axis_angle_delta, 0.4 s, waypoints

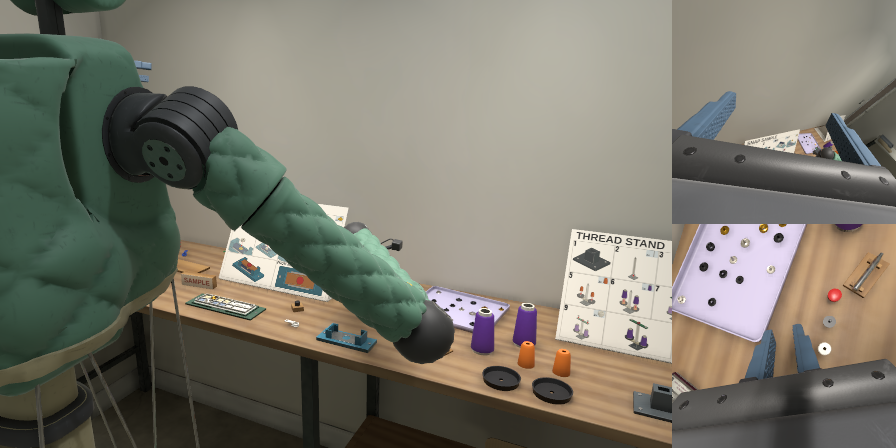R 726 -407 83, 21 -57 -80, -94 -34 0, 22. L 759 457 679, 71 -69 -13, -63 -71 33, 110. Base. Camera -615 -808 711, 87 39 -29, 41 -91 -1

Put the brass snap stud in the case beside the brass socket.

right position: 3.3 -14.8 -1.5; rotation: -0.06 0.00 -1.00 21.2
left position: 0.0 0.0 0.0
base: 0.0 0.0 0.0
